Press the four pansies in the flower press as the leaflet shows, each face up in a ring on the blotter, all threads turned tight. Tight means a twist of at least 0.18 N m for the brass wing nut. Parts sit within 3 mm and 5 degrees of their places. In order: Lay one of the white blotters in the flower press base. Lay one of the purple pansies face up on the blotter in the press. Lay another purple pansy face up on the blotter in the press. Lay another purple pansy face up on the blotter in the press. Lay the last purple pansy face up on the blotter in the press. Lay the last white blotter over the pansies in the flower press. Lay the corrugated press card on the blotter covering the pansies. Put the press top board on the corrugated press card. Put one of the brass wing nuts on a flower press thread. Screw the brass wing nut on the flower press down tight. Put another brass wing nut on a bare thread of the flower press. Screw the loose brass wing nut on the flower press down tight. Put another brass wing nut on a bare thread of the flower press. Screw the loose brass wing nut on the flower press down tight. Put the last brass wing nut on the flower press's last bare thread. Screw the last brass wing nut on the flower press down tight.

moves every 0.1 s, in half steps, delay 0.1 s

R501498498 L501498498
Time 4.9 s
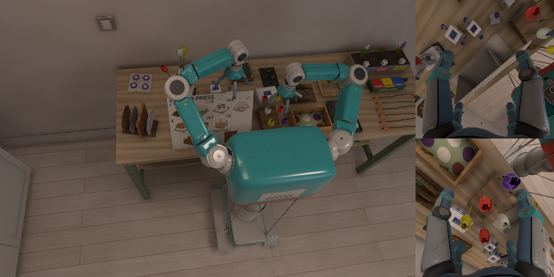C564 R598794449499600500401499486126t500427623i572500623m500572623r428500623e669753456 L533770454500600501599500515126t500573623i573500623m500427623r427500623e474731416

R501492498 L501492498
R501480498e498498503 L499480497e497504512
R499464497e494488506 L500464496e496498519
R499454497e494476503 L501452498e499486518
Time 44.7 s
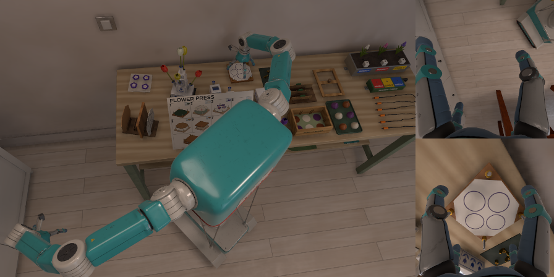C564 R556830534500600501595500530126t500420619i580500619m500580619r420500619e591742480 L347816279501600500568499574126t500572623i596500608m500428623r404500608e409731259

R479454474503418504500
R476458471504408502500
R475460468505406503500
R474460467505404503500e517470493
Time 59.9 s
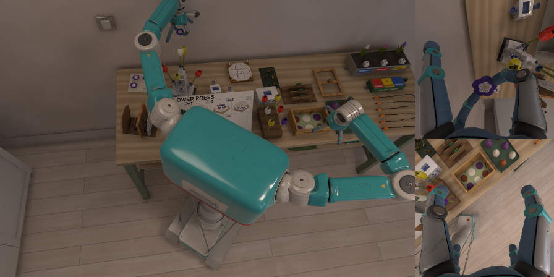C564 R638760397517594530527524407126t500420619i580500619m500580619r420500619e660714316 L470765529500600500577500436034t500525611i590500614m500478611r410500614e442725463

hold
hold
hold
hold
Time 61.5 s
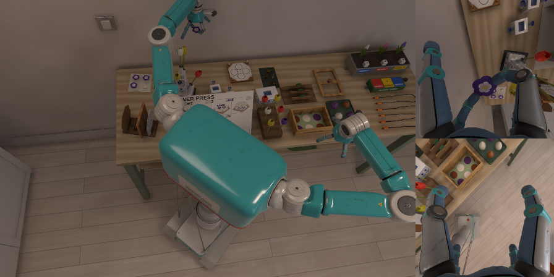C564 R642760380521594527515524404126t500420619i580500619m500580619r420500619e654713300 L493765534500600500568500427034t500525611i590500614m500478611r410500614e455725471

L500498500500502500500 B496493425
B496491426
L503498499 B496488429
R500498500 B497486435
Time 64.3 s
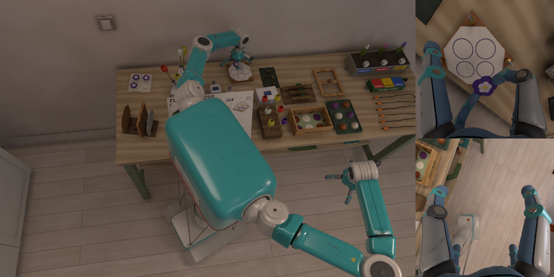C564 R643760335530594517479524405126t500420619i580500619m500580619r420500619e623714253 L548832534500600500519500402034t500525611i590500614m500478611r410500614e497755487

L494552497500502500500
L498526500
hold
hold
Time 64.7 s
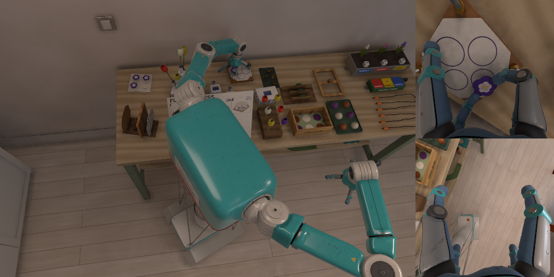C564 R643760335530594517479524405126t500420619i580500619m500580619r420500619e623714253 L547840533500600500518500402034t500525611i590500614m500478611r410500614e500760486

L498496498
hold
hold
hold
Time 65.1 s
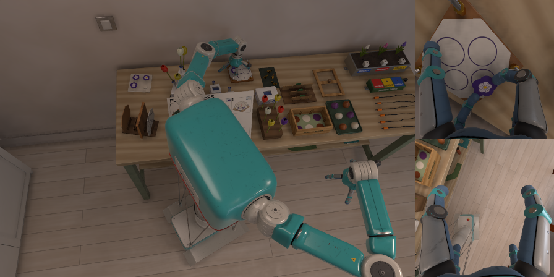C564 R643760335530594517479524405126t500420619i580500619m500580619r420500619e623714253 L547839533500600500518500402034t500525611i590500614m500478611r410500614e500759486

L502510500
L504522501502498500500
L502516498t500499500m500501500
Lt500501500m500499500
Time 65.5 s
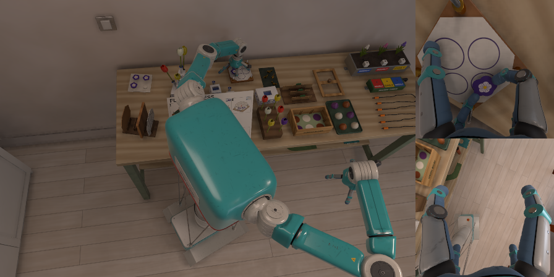C564 R644760335530594517479524405126t500420619i580500619m500580619r420500619e623714253 L548843533500600500519500402034t500525611i590500614m500478612r410500614e502762485

Lt500502500m500498500
Lt500504500m500496500
Lt500505500m500495500
L500498500t500503500i503500498m500494500r497500498
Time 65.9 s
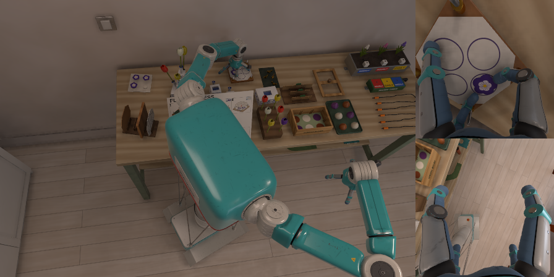C564 R643760335530594517479524405126t500420619i580500619m500580619r420500619e623714253 L548843533500600501519501402039t500528611i590500613m500475612r410500614e502762485

Li504500496r496500496
Li504500496r495500496
Li503500497
Li503500498r497500497
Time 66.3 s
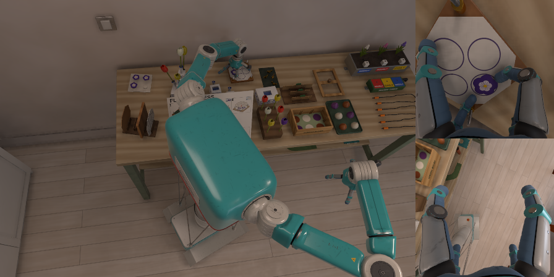C564 R643760335530594517479524405126t500420619i580500619m500580619r420500619e623714253 L548843533500600501519501402047t500530611i594500610m500470612r406500611e502762484

hold
Lr498500498
L498492500t500501500m500499500r498500498
L498468500500502500500r498500498
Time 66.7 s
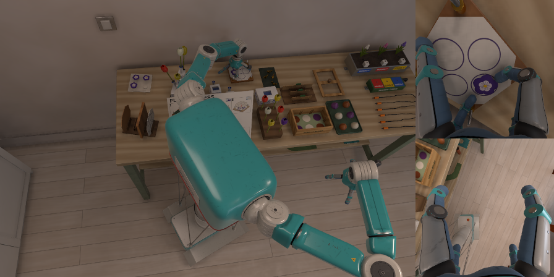C564 R643760335530594517479524405126t500420619i580500619m500580619r420500619e623714253 L548843533500600500519501402047t500530611i596500608m500470612r406500611e502762484

L502440500500504500500r498500498
L512416500500508500500
L522400500498510500500r498500498
L533388498498512500500
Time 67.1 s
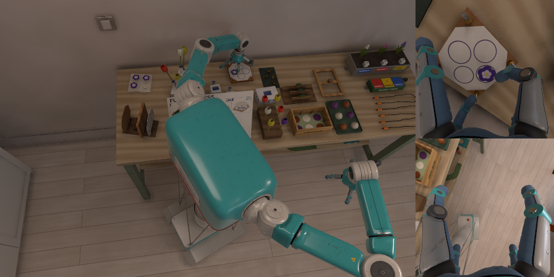C564 R643760335530594517479524405126t500420619i580500619m500580619r420500619e623714253 L550829534500600501514501401049t500531611i596500609m500469612r407500612e498755487

L539384497500512500500
L540382493500512500500r498500498
L539382489500512500500
L535380488500510500500r498500498
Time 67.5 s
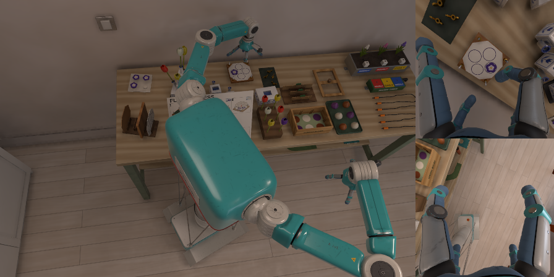C564 R643760335530594517479524405126t500420619i580500619m500580619r420500619e623714253 L559804533500600500505500400049t500531611i596500609m500469612r409500613e501744489

L533380488500510500500
L533382488500512500500
L531388487500512500500r496500497
L524408490500508500500
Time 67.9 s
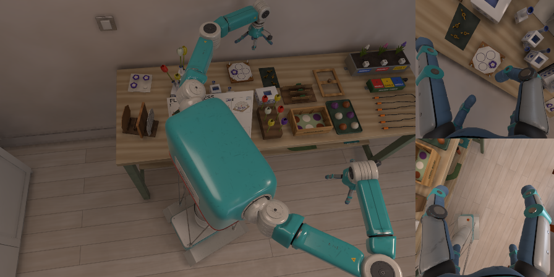C564 R643760335530594517479524405126t500420619i580500619m500580619r420500619e623714253 L567775530500600500496500400049t500531611i596500609m500469612r410500614e508730488

L518434493500504500500
L509466496r497500497
Lr497500497
L498498500r497500497
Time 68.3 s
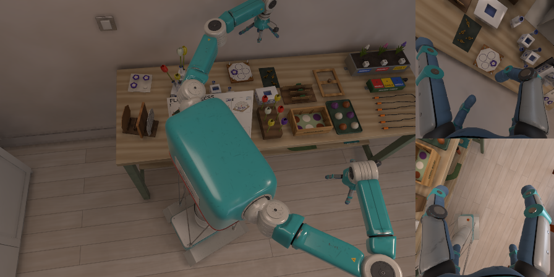C564 R644760335530594517479524405126t500420619i580500619m500580619r420500619e623714253 L569767529500600500494500400049t500531611i596500609m500469612r407500611e512726486

hold
B500500501
B500500508
B499500521
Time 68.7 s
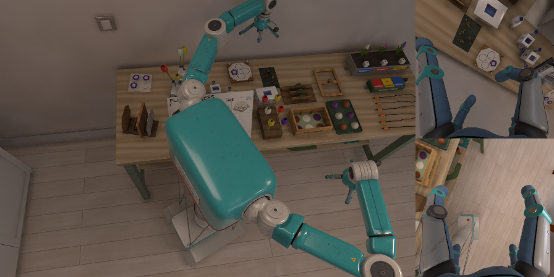C564 R644760336530594518479524405126t500420619i580500619m500580619r420500619e624714254 L568767529500600500494500400049t500531611i596500609m500469612r407500611e511726486

L494498501 B499500536
R496496501 B499501548
L496498501 B499503557
R501500502 B498505565
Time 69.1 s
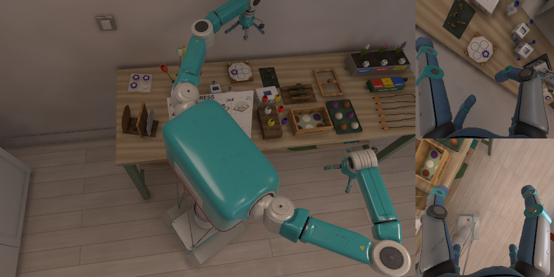C564 R644760349528594521490524404126t500420619i580500619m500580619r420500619e632714263 L547767532500600500506500400049t500531611i596500609m500469612r407500611e499726484

L499498502 B498506571
L496496499 B499508573
B499511569
R501498503 B498513563
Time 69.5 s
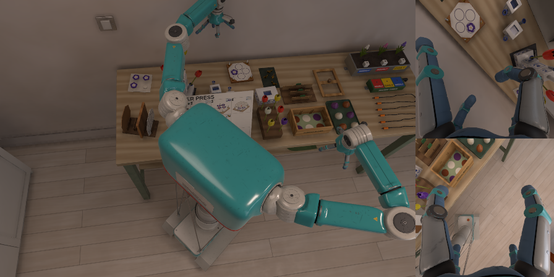C564 R641760377522594526512524404126t500420619i580500619m500580619r420500619e650714293 L505767533500600500528500404049t500531611i596500609m500469612r407500611e466726474

R500498500 B499515557
B500517547
B500519530
R501498498 L504500501 B500521513
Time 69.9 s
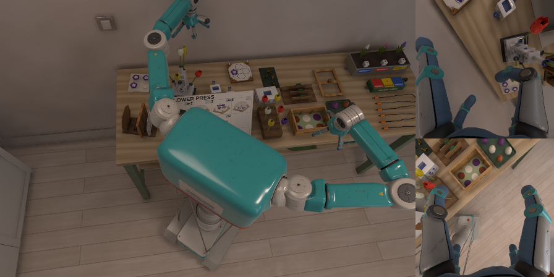C564 R637760392518594529525524406126t500420619i580500619m500580619r420500619e657714309 L481767529500600500541500409049t500531611i596500609m500469612r407500611e451726466

L505496497
L501494496500500500500
hold
hold
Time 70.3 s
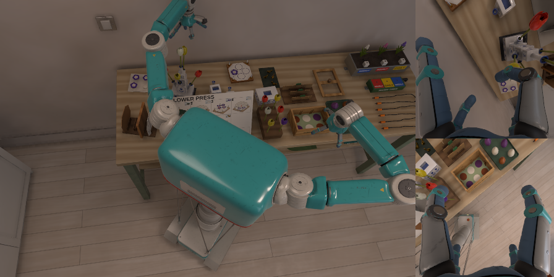C564 R637760394518594530527524407126t500420619i580500619m500580619r420500619e658714313 L479767529500600500542500409049t500531611i596500609m500469612r407500611e449726464

hold
hold
hold
hold
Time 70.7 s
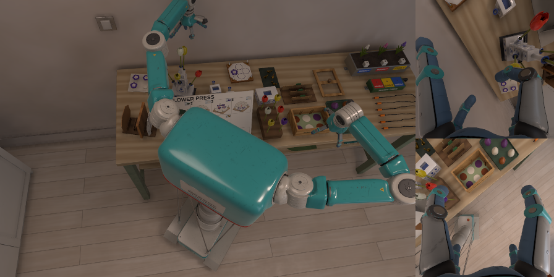C564 R637760394518594529526524407126t500420619i580500619m500580619r420500619e658714312 L480767529500600500542500409049t500531611i596500609m500469612r407500611e449726464

hold
L494498498 B500500500
L466498498
L432502499500502500500
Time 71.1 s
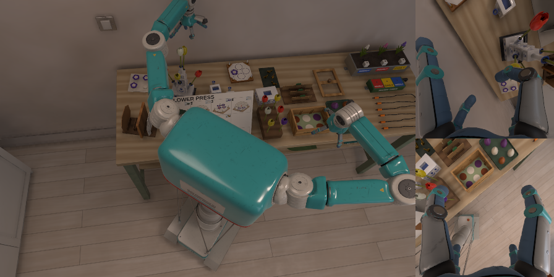C564 R637760394518594529526524407126t500420619i580500619m500580619r420500619e658714312 L479767529500600500542500409049t500531611i596500609m500469612r407500611e449726464

L400508494500504500500
R497496498 L378518489500504500500
L376532483500506500500
L381546476500508500500
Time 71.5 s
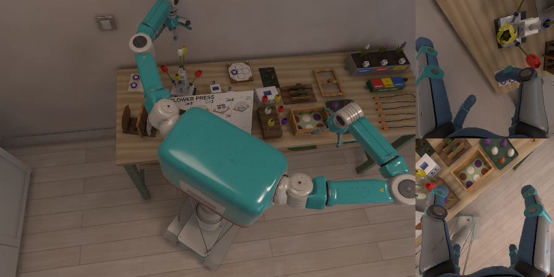C564 R637760394518594529526524407126t500420619i580500619m500580619r420500619e658714312 L453772527500600500539500408049t500531611i596500609m500469612r407500611e431727459

L387558468500506500500
L392566462500506500500
L400574461498506499500
L409582460498506499500
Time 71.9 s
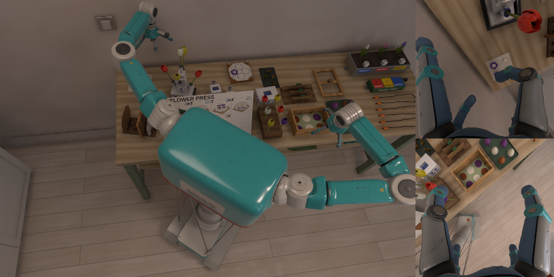C564 R637760394518594529526524407126t500420619i580500619m500580619r420500619e658714312 L432785521500600500534500406049t500531611i596500609m500469612r407500611e418729451

L419590461500506500500
L426598461500506500500
L433604459500506500500
L437606460500506500500
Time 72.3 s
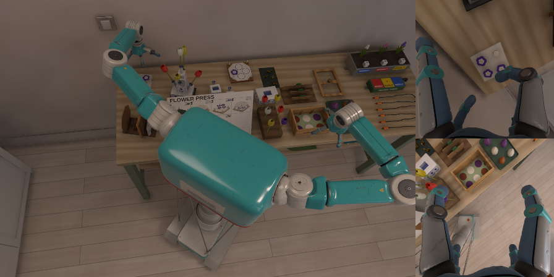C564 R637760394518594529526524407126t500420619i580500619m500580619r420500619e658714312 L413809512500600500529500404049t500531611i596500609m500469612r407500611e407734443

L442606461500506500500
L445602463500506500500
L455584469
L468560477
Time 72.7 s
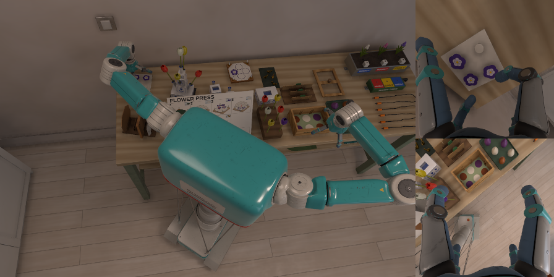C564 R637760394518594529526524407126t500420619i580500619m500580619r420500619e658714312 L402829505500600499526499403049t500531611i596500609m500469612r407500611e406741441

L483530489502502501500
R500498497
L502496501
hold
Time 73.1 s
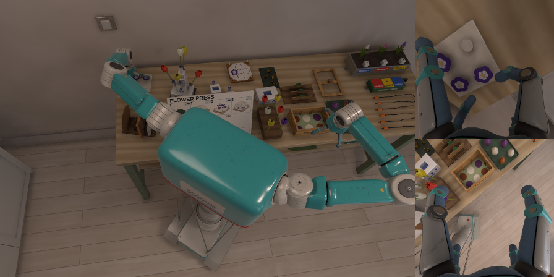C564 R637760394518594529526524407126t500420619i580500619m500580619r420500619e658714312 L399835503500600500525500403049t500531611i596500609m500469612r407500611e405746440

hold
hold
L501504498500486500500
L501512498501468498500
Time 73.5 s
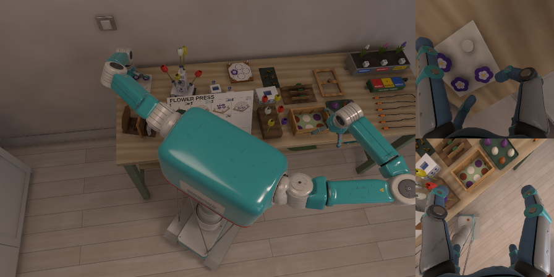C564 R637760394518594529526524407126t500420619i580500619m500580619r420500619e658714312 L399835503499600500529500404049t500531611i596500609m500469612r407500611e406746440

L503514500501444498500
L503514500500422500500
L503514500500412500500
L501514498500412500500
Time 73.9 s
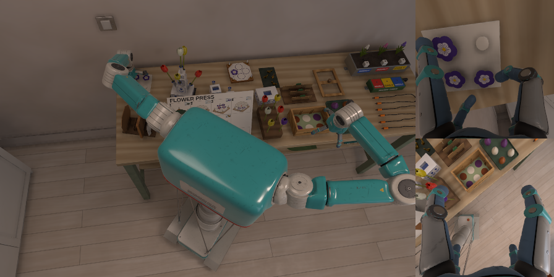C564 R637760394518594529526524407126t500420619i580500619m500580619r420500619e658714312 L400839503500600500573500432049t500531611i596500609m500469612r407500611e407748441

L501514498500426500500
L501516498500444500500
L500518500500468500500
L498518499500488500500t500497500m500504500
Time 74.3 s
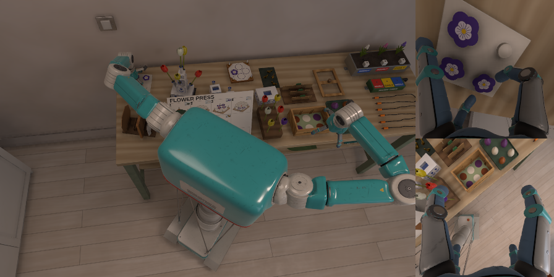C564 R637760394518594529526524407126t500420619i580500619m500580619r420500619e658714312 L400842503500600500595500468049t500531611i596500609m500469612r407500611e408750442

Lt500496500
L498502499
Lm500506500
Lt500493500
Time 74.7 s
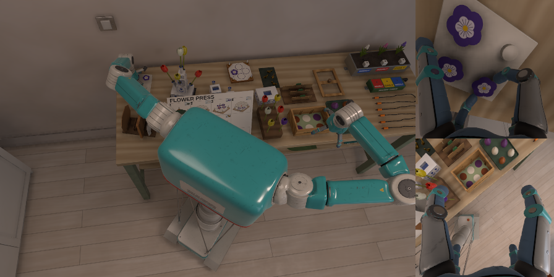C564 R637760394518594529526524407126t500420619i580500619m500580619r420500619e658714312 L400845503500600500595500470040t500527611i596500609m500473612r407500611e409753442

Lm500506500
Lm500506499
Lt500500499m500504498r498500498
Li498500501r499500499
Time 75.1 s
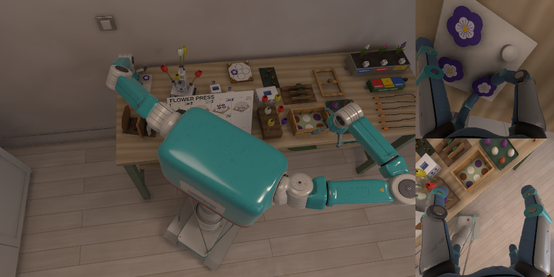C564 R637760394518594529526524407126t500420619i580500619m500580619r420500619e658714312 L400845503500600500595500470033t500523612i596500609m500476612r407500611e409753442

Li498500502
Li498500502m500502499r499500500
Lt500499499i496500503
Li498500502
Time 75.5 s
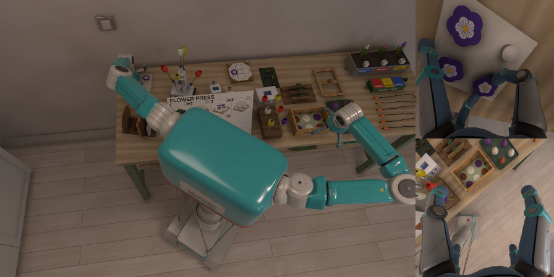C564 R637760394518594529526524407126t500420619i580500619m500580619r420500619e658714312 L400845503500600500595500470034t500524611i593500611m500477611r408500612e409753442

Lr501500501
L500490500i499500501r503500502
L500480500i500500499r502500502
L504456501t500498500m500502499e490460500
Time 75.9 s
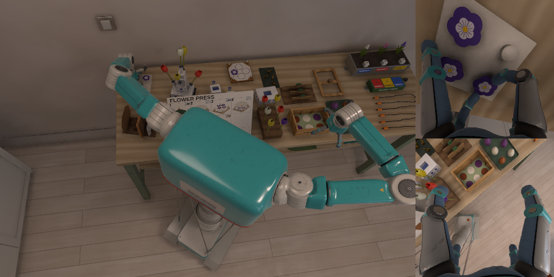C564 R637760394518594529526524407126t500420619i580500619m500580619r420500619e658714312 L400844503501600500595500470033t500524611i592500612m500478611r409500613e409752442

L515432504500502500500i501500499r501500500
L539410516500506500500r499500499
L564400523500510500500m500503499r499500499
L576396530500512500500r501500500
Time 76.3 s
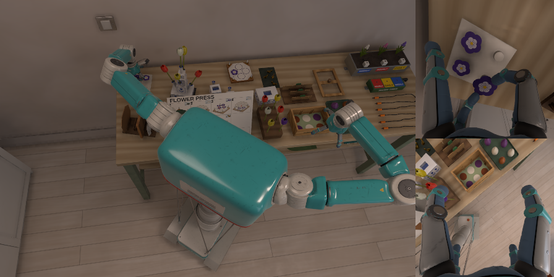C564 R637760394518594529526524407126t500420619i580500619m500580619r420500619e658714312 L406828505500600501594500467033t500524611i590500614m500478611r409500613e406741442

L579398530500514500500r501500501
L579398530500514500500
L577398529500512500500
L579398530500512500500
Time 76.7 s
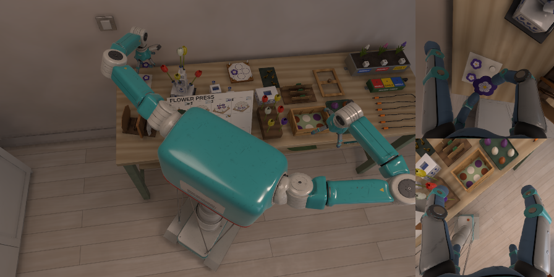C564 R637760394518594529526524407126t500420619i580500619m500580619r420500619e658714312 L426803513500600501590500457033t500524612i590500614m500478611r410500613e409730444

L580398531499514502500
L579398530500514500500
L579398530500512500500t500498499r499500499
L579398530500512500500
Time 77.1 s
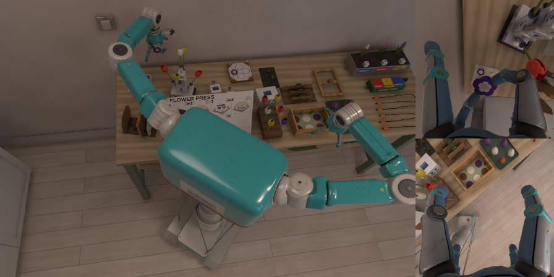C564 R637760394518594529526524407126t500420619i580500619m500580619r420500619e658714312 L441784519500600501586500449033t500524612i590500614m500478611r410500614e415728449

L576402527500512500500
L562420522500510500500m500502499r501500500
L542442515500506500500
L519470508500504500500
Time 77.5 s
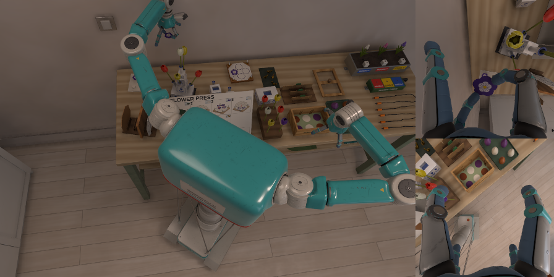C564 R637760394518594529526524407126t500420619i580500619m500580619r420500619e658714312 L457764524500600500581500442033t500524611i590500614m500478611r410500614e431723458

L504490501
L500498497500500500500
hold
L498498499
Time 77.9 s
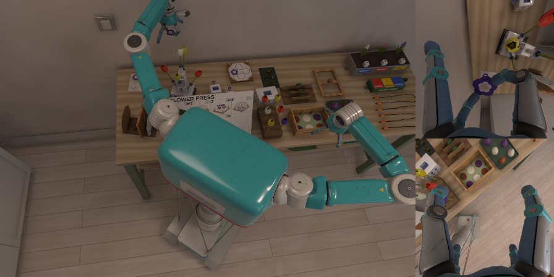C564 R637760394518594529526524407126t500420619i580500619m500580619r420500619e658714312 L458763525500600500581500441033t500524611i590500614m500478611r411500613e432723458

B500500494
B499500484
B499500472
R499496494 L501496496 B498499461
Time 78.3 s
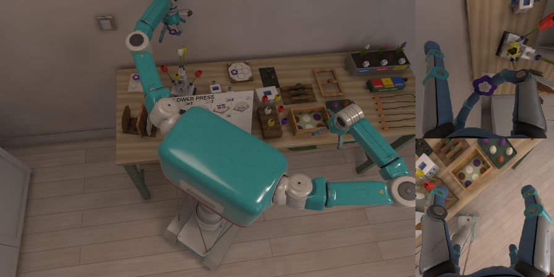C564 R638760389519594529523524406126t500420619i580500619m500580619r420500619e656714307 L464763527500600500579500438033t500524611i590500614m500478611r411500613e436723462

B497498452
R501498498 L503498499 B497497443
L503498502 B498495435
B497494428
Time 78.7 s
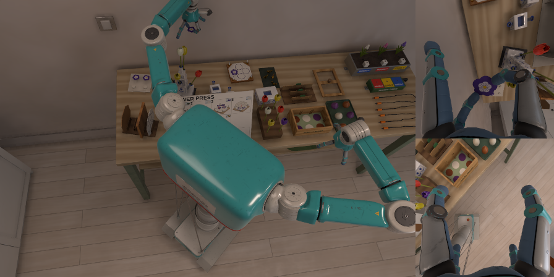C564 R642760372523594526510524403126t500420619i580500619m500580619r420500619e650714292 L488763532500600500570500428033t500524611i590500614m500478611r411500613e448723470

R501498498 L503498499 B497492424
B497490421
B496487421
B495485422
